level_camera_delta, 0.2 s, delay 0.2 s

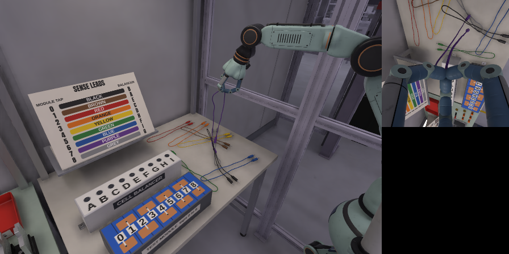R 149 349 837, -30 93 20, 22 28 -94, 0, tips 0 -7 133, 7 5 132, -7 5 133. Base. Camera 742, 2 54 84, 100 -3 0

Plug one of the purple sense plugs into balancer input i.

R520391511512505517499t500506496i493496494m507495494
